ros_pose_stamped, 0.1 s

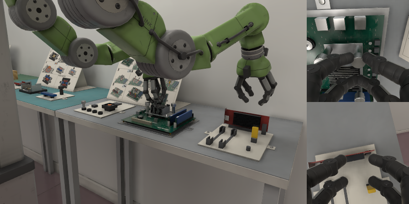R 568 -335 1021, 42 -7 -90, -17 -99 0, 30, tips 18 -23 147, 18 23 147, -18 23 147, -18 -23 147. L 563 49 955, -1 -20 -98, 100 -5 0, 9, tips 20 13 144, 18 -13 145, -18 -4 146, -18 5 146. Base. Camera -232 -488 1192, 79 55 -25, 58 -82 1
right_pose: {position: {x: 0.5684, y: -0.3349, z: 1.0208}, orientation: {x: 0.972, y: -0.083, z: 0.218, w: 0.019}}
right_gripper: {position: 0.0296}
right_thumb: {thumb_x: 0.0184, thumb_y: -0.0226, thumb_z: 0.1465}
right_index: {index_x: 0.0184, index_y: 0.0229, index_z: 0.1468}
right_middle: {middle_x: -0.0184, middle_y: 0.0231, middle_z: 0.1469}
right_ring: {ring_x: -0.0184, ring_y: -0.0232, ring_z: 0.1468}
left_pose: {position: {x: 0.5627, y: 0.0487, z: 0.9547}, orientation: {x: 0.722, y: 0.685, z: -0.074, w: 0.071}}
left_gripper: {position: 0.0091}
left_thumb: {thumb_x: 0.0197, thumb_y: 0.0125, thumb_z: 0.1443}
left_index: {index_x: 0.0184, index_y: -0.0126, index_z: 0.1452}
left_middle: {middle_x: -0.0184, middle_y: -0.0038, middle_z: 0.1460}
left_ring: {ring_x: -0.0184, ring_y: 0.0047, ring_z: 0.1456}
base: {forward: 0.0000, left: 0.0000, turn_left: 0.000}

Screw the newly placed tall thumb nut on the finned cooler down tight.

right_pose: {position: {x: 0.5689, y: -0.3350, z: 1.0204}, orientation: {x: 0.972, y: -0.083, z: 0.217, w: 0.019}}
right_gripper: {position: 0.0299}
right_thumb: {thumb_x: 0.0184, thumb_y: -0.0233, thumb_z: 0.1464}
right_index: {index_x: 0.0184, index_y: 0.0236, index_z: 0.1472}
right_middle: {middle_x: -0.0184, middle_y: 0.0235, middle_z: 0.1470}
right_ring: {ring_x: -0.0184, ring_y: -0.0236, ring_z: 0.1469}
left_pose: {position: {x: 0.5573, y: 0.0459, z: 0.9557}, orientation: {x: 0.822, y: 0.560, z: -0.086, w: 0.059}}
left_gripper: {position: 0.0000}
left_thumb: {thumb_x: 0.0182, thumb_y: -0.0245, thumb_z: 0.1178}
left_index: {index_x: 0.0184, index_y: 0.0382, index_z: 0.0994}
left_middle: {middle_x: -0.0184, middle_y: 0.0466, middle_z: 0.0925}
left_ring: {ring_x: -0.0184, ring_y: -0.0458, ring_z: 0.0934}
